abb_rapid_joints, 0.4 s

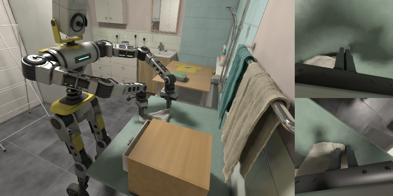R joints 68 -23 -104 49 -106 75 32, 389 163 835, 5 -5 -100, -71 70 -7, 15. L joints 85 37 -111 66 -87 63 113, 553 279 881, 7 1 -100, 99 -12 7, 3. Torso joints 481. Base. Camera 735 -628 1466, -31 81 -50, 92 38 4
T_ROB_R: MoveAbsJ [68.2,-23.1,-104.5,49.0,-105.6,75.3,32.2], vmax, fine, tool0;
T_ROB_R: g_MoveTo 15.3;
T_ROB_L: MoveAbsJ [84.5,37.1,-110.9,66.3,-86.7,62.8,113.2], vmax, fine, tool0;
T_ROB_L: g_MoveTo 2.8;
Set_torso [480.5];
Set_base [0.0,0.0,0.0];

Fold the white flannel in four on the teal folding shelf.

T_ROB_R: MoveAbsJ [68.4,-21.9,-104.4,49.4,-105.6,74.9,31.5], vmax, fine, tool0;
T_ROB_R: g_MoveTo 3.5;
T_ROB_L: MoveAbsJ [84.5,37.0,-110.9,66.1,-86.7,62.9,113.2], vmax, fine, tool0;
T_ROB_L: g_MoveTo 3.3;
